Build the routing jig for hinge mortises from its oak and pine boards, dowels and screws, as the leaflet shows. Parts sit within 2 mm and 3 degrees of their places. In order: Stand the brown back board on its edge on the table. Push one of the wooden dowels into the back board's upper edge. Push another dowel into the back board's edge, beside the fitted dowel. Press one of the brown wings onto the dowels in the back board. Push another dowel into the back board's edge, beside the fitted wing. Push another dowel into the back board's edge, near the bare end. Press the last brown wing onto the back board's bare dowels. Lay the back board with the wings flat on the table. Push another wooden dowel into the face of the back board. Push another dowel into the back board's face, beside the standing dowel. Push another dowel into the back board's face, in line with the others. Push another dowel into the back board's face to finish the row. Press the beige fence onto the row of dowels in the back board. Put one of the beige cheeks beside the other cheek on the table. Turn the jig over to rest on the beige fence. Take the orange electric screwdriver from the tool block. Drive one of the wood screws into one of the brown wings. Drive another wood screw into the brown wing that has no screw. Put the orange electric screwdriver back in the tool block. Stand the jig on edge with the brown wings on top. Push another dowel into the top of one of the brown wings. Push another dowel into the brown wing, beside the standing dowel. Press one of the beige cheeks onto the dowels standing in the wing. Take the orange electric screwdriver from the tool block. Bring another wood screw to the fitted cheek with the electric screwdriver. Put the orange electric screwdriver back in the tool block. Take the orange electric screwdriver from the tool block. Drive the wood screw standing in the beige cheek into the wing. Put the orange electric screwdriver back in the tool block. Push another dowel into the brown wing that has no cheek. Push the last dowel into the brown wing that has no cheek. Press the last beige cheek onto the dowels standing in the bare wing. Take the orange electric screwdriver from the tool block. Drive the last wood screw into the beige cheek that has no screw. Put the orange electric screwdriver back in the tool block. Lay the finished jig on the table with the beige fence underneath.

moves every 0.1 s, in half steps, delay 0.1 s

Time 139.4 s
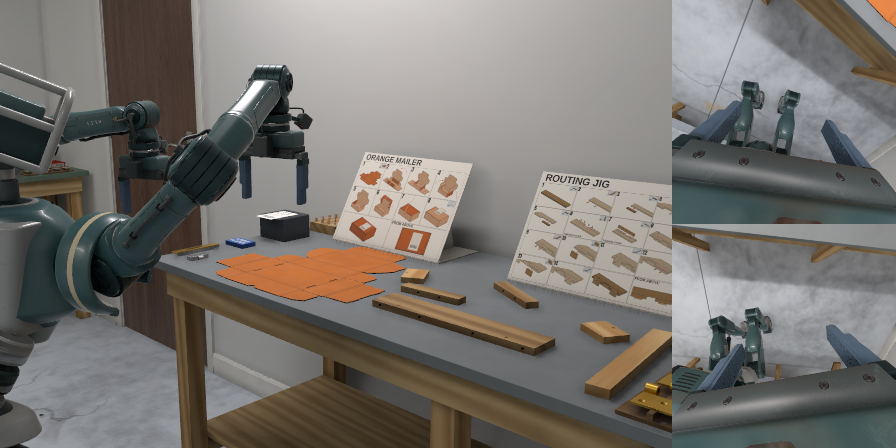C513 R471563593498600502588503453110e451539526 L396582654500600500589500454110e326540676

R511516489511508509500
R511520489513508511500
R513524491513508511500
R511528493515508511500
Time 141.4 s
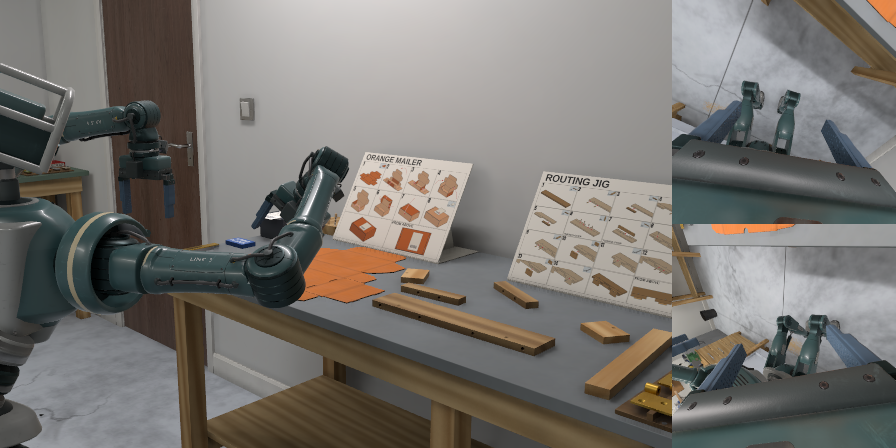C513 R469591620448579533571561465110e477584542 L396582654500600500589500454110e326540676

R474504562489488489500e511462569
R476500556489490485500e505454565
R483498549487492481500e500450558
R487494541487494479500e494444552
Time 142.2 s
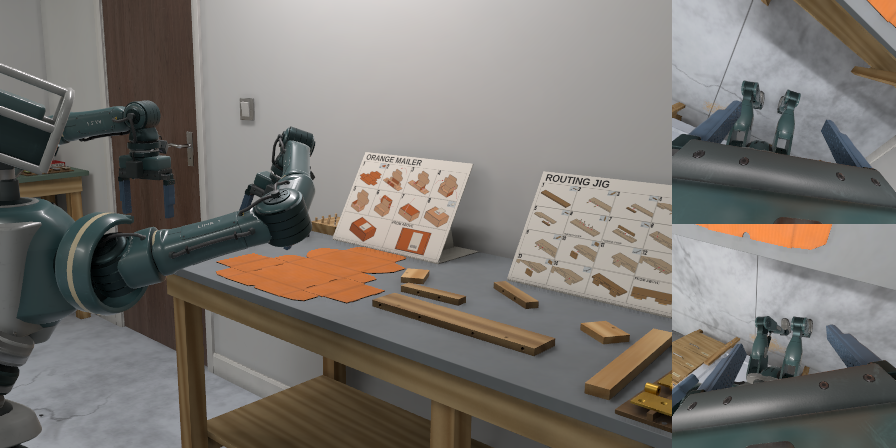C513 R461592643464592511586538467110e478564568 L396582654500600500589500454110e326540676

R517482511492506475500e477444518
R520482507492506477500e477450514
R522482504493508479500e477454510
R522482502493508479500e477460508
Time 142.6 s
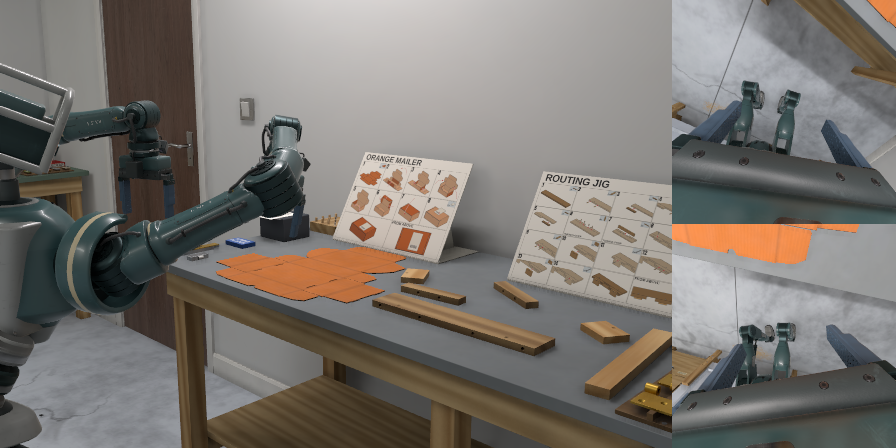C513 R464588647483598504591518462110e473552572 L396582654500600500589500454110e326540676

R522482500495508482500e480466505
R520482499497506486500e484472503
R516486497497506490500e486478501
R512490497497504492500e488484501
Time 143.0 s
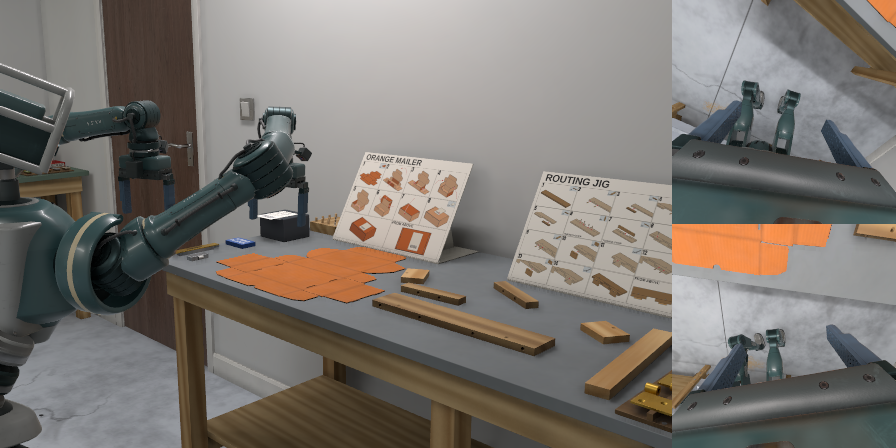C513 R468584647495600501590505456110e469545573 L396582654500600500589500454110e326540676

R508494499498502494500e492490499
R502496500
hold
R500500500
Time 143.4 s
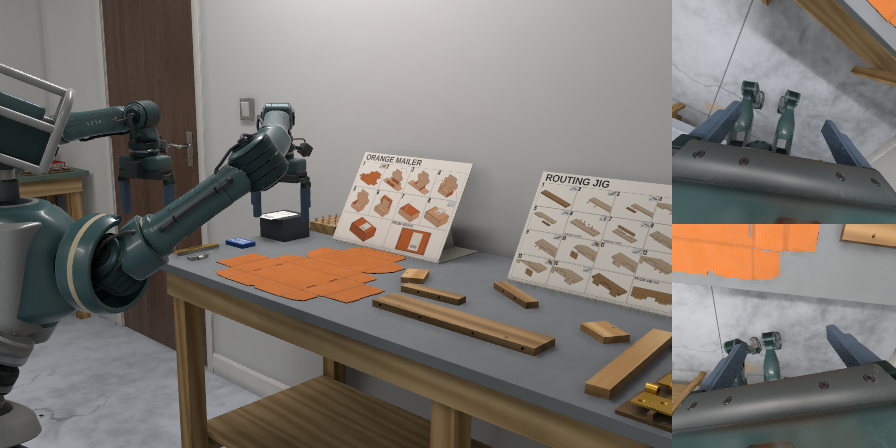C513 R470583647500600500589500454110e467542573 L396582654500600500589500454110e326540676

hold
hold
R500496500 L500496500
R500484500e500484500 L500484500e500484502
R500468500e502466500 L500468500e500468502
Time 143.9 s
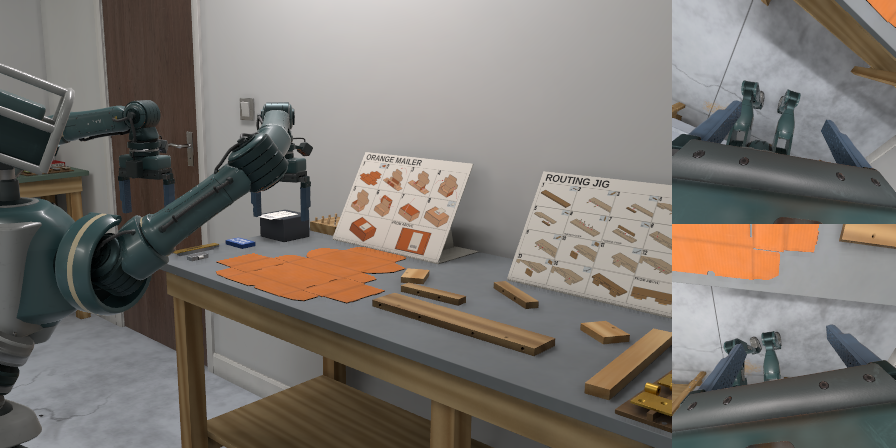C513 R470582647500600500589500454110e467542573 L396581654500600500589500454110e326540676

R500456500e500454500 L500456500e500456502
R500448500e498454502 L500448500e500454498
R500446500e498454502 L500446500e500454496
R498454500e500458500 L500452500e500456498
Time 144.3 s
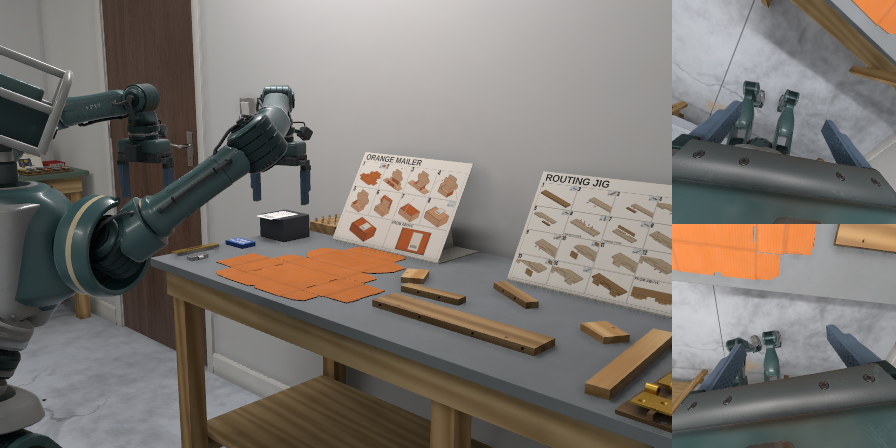C513 R470572647500600500589500454110e467534573 L397571654500600500589500454110e326532676

R500460500e500460500 L500460500e500458500
R500460500e500458500 L500460500e500458500
R500458500e500458500 L500458500e500458500
R500460500e500458500 L500460500e500460502
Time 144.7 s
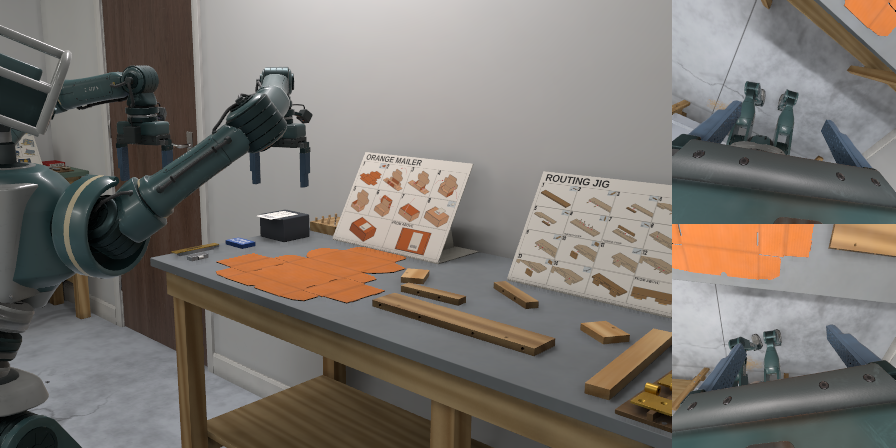C513 R470563647500600500589500455110e467525573 L397562654500600500589500454110e326523675

R500460500e500458500 L500460500e500458502
R500464500e502458498 L500464500e500458502
R500476500e504468498 L500476500e500466504
hold
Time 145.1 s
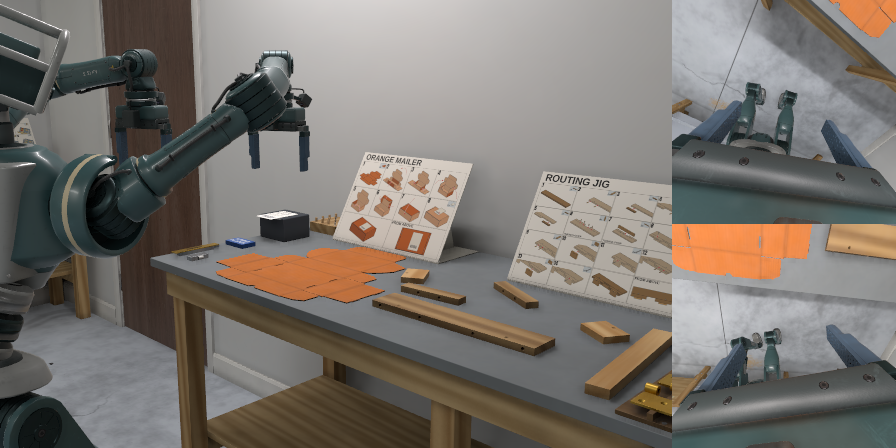C513 R470555647500600500589500455110e467516573 L396554654500600500589500454110e326514676

hold
hold
R500496500
hold
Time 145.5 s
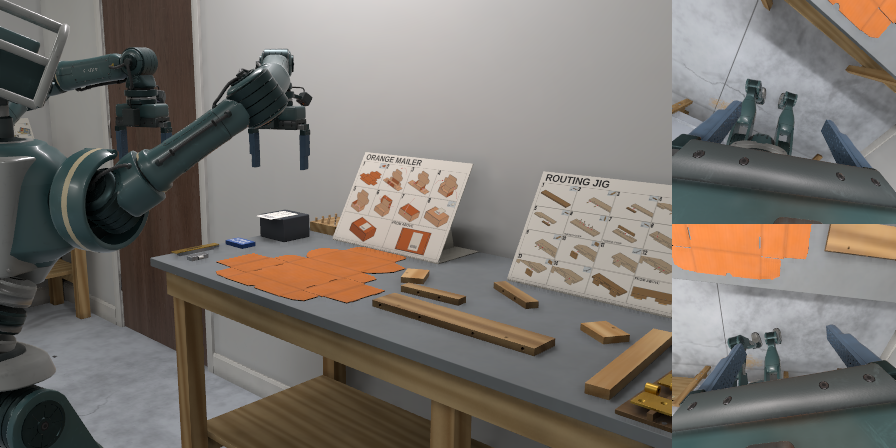C513 R470555647500600500589500455110e467514573 L397554654500600500589500454110e326512676

L500498500 B501500499
B504497494
B510493486
B516488476
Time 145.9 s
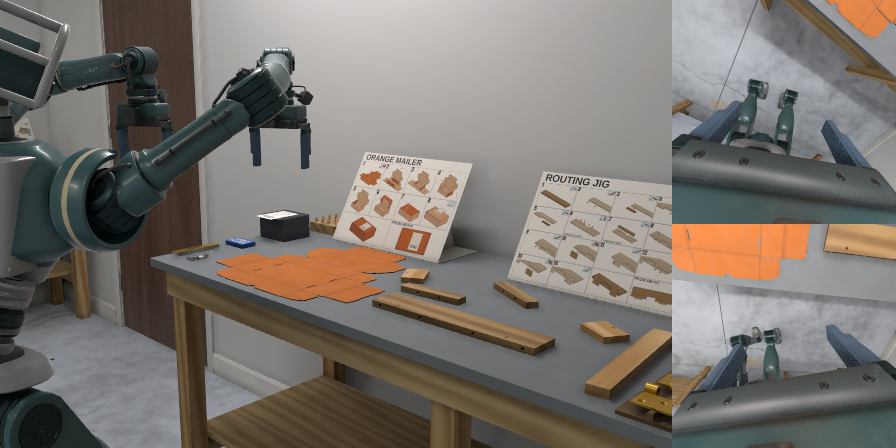C513 R471554646500600500589500454110e468514573 L397553654500600500589500454110e327512677

B523483466
B529478457
B534474450
B538470442
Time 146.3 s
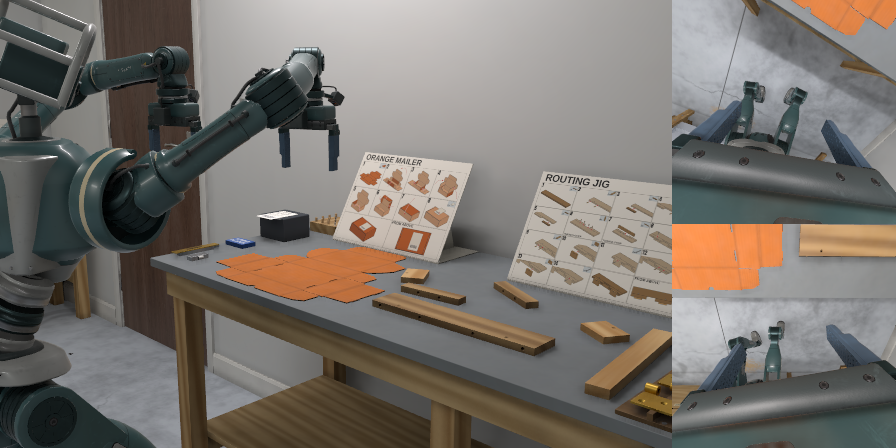C513 R489554638500600500583500444110e476514566 L417553653500600500583500444110e346512683

B542468437
B546464430
B548461426
B550459423
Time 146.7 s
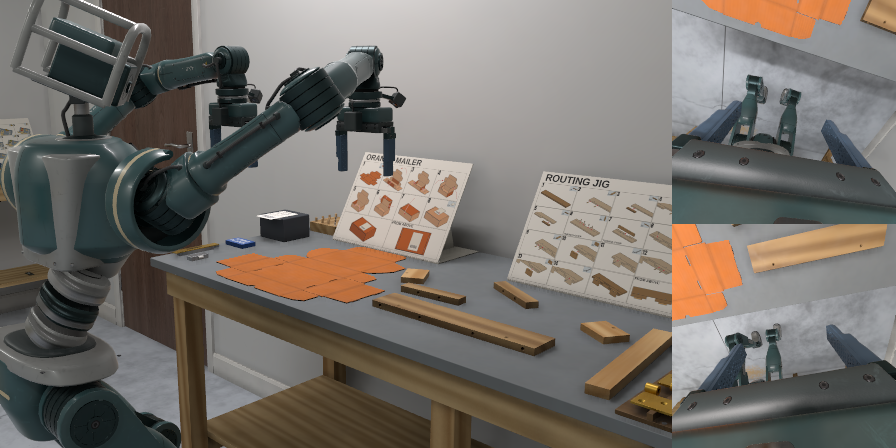C513 R519554618500600500571500430110e492514551 L451554647500600500571500429110e385512690

B552458419
B553457418
B553457419
B553457419
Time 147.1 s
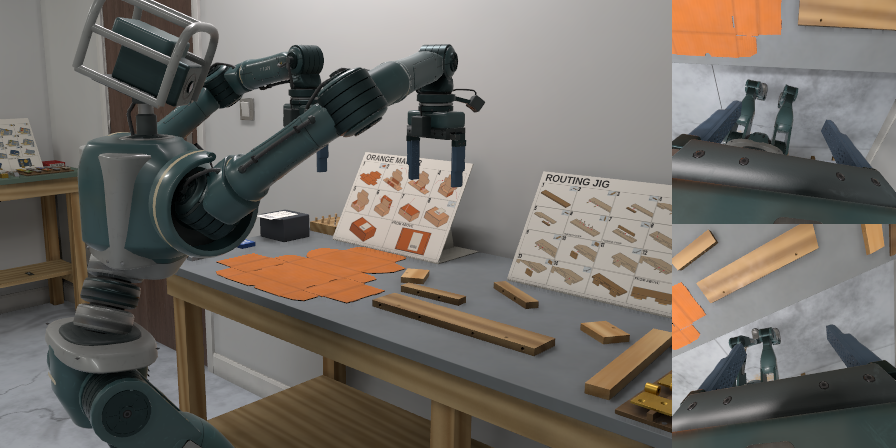C513 R550555587500600500552500415110e507514529 L490554631499600500552500415110e436512688

B552458420
B550460424
B547462428
B543466434
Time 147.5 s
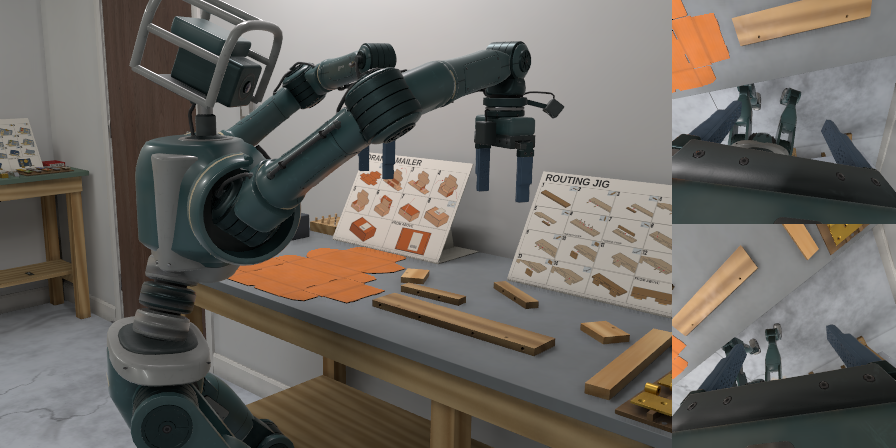C513 R572555550500600500532500405110e517514503 L524554607499600500531500405110e484512674

B540469439
B536473446
B531476453
B525481463
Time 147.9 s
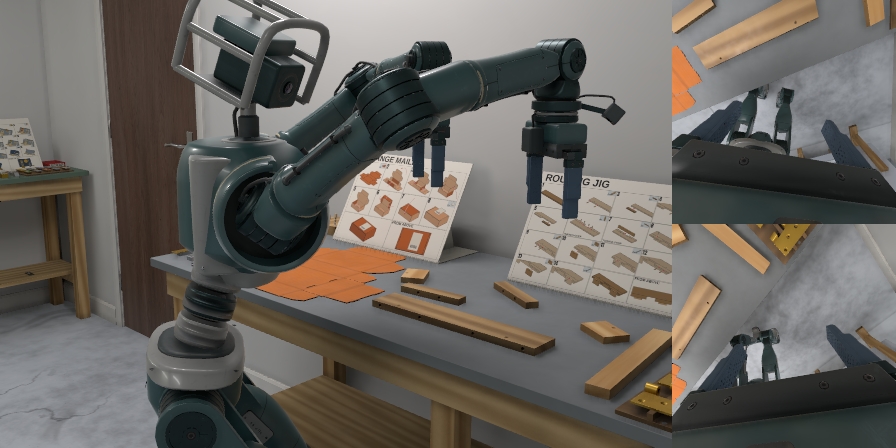C513 R581554523500600500517500401110e520514482 L543554586500600500516500401110e519512656

B519486471
B513491480
B506496490
hold
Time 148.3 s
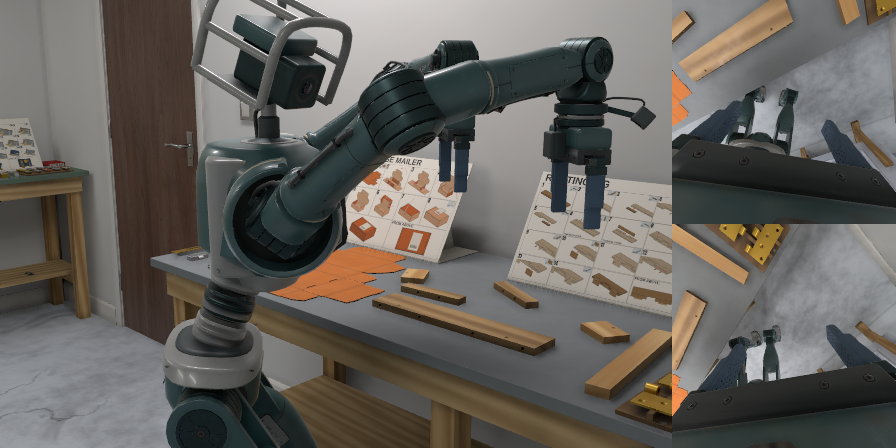C513 R585555506500600500507500400110e520514471 L553554573500600500507500400110e534512645

hold
hold
hold
hold
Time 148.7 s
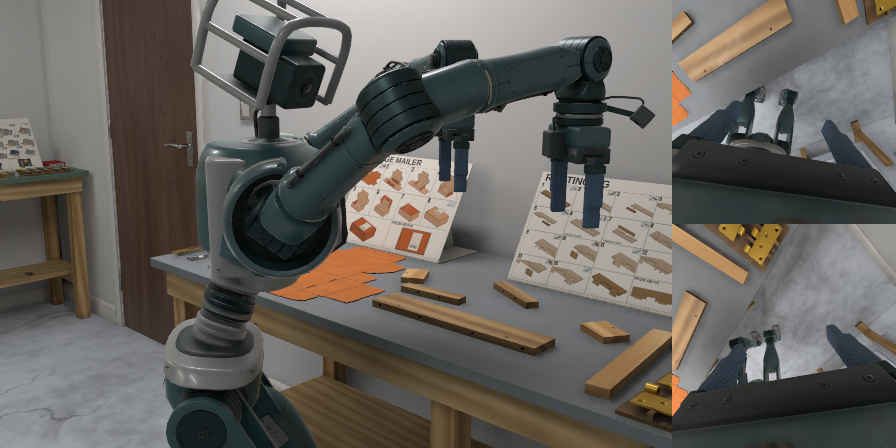C513 R584554506500600500507500400110e520514471 L552554573500600500507500400110e535512645

hold
L500502502500498500488
L501512512500488500500
L500522524500476500500
L501536540500462500500
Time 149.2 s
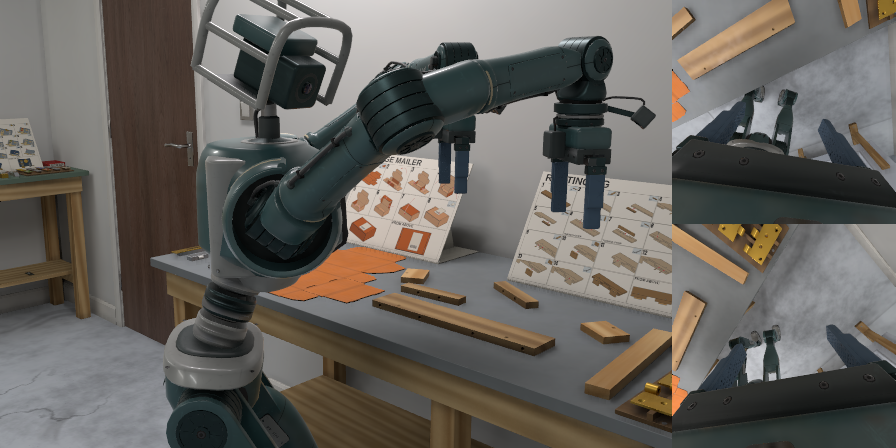C513 R584554506500600500507500400110e520514471 L552555574500600500512500401098e535512646

L502546552500450500500
L504556562500440500500
L503562570500434500500e483508567
L503566572500430500500e479508569
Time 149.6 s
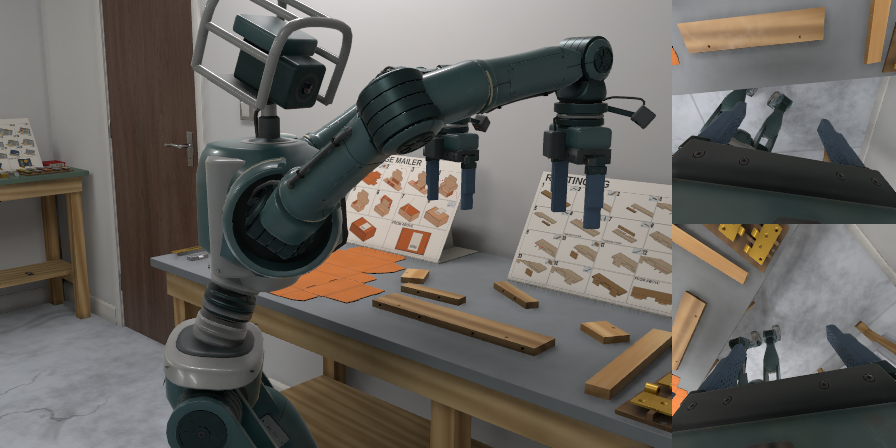C513 R584554506500600500507500400110e520514471 L553566586500600500549500413098e534514656

L503566572500430500500e477512565
L503564572500430500500e478516563
L503564572500430500500e476518560
L503564572500430500500e476518556
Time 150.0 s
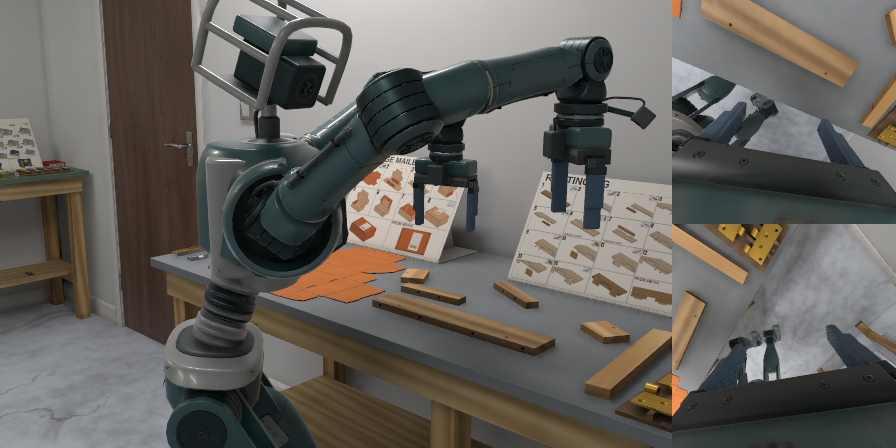C513 R584554506500600500507500400110e520514471 L553580601500600500585500448098e529517670

L503566572500430500500e474520554
L505564573500430500500e474522550
L505566573500430500500e472526550
L503566572500430500500e473528548
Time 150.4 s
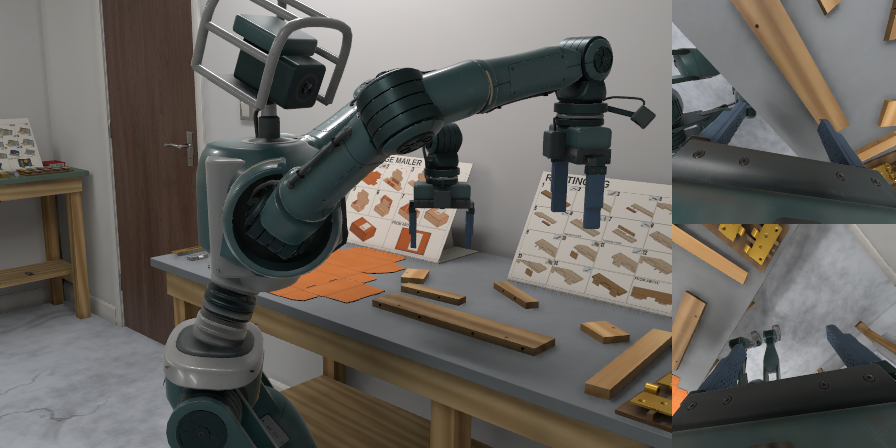C513 R584554506500600500507500400110e520514471 L554592615500600500600500490098e524521682

L503566570500430500500e473528544
L502566564500432500500
L502568552500436500500e488542533
L501566536500446500500e498548524
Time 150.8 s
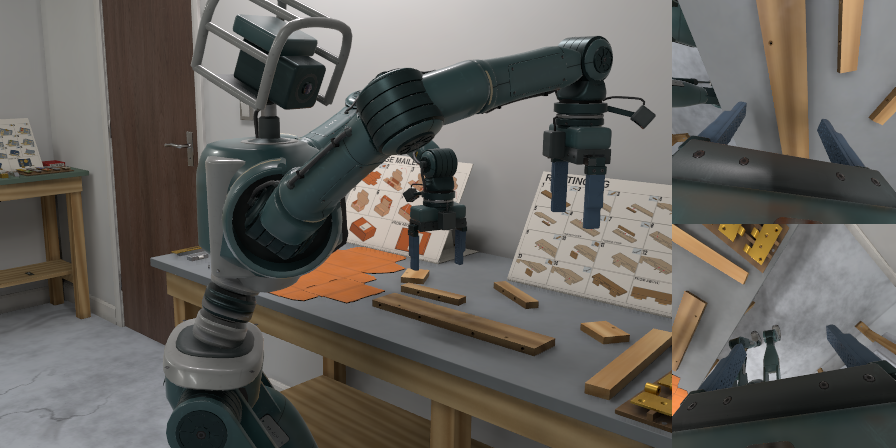C513 R584554506500600500507500400110e520514471 L554608631500600500589500546098e518527691

L501558520502458500500e505538512
L499546508502472500500e510534505
L500536502500484500500e510534503
L500522500e504524506
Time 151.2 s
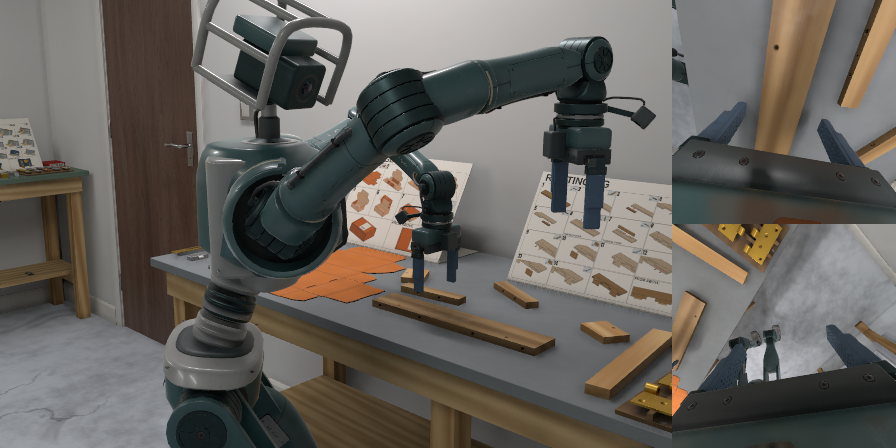C513 R584554506500600500507500400110e520514471 L554619635499600500573500568098e519536695

hold
hold
hold
hold
L515512483
